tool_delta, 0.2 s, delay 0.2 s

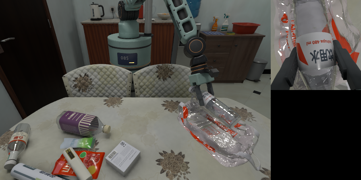R 291 359 479, 24 84 -49, -89 -1 -45, 51. Camera 507, -1 52 85, 100 1 0

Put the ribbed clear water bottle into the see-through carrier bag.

R504486505500500500496
